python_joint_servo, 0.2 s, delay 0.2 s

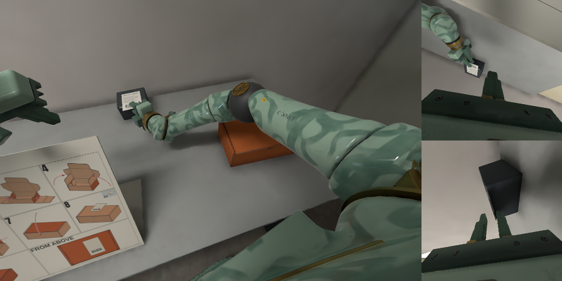R joints 88 9 -118 59 -13 -49 58, 759 -25 82, 95 29 -13, -14 2 -99, 22. L joints 109 43 -85 108 106 -90 90, 574 138 251, 45 -22 -87, 11 98 -18, 0. Torso joints 251. Base. Camera 170 -37 500, 55 -31 -78, -49 -87 0
right.servo_j([1.536, 0.151, -2.062, 1.036, -0.228, -0.847, 1.020])
right.gripper.move(0.022)
left.servo_j([1.907, 0.743, -1.476, 1.881, 1.845, -1.570, 1.566])
left.gripper.move(0.000)
torso.move(0.251)
base.move(0.000, 0.000, 0.000)

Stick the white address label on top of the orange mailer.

right.servo_j([1.532, 0.130, -2.061, 0.988, -0.241, -0.816, 1.025])
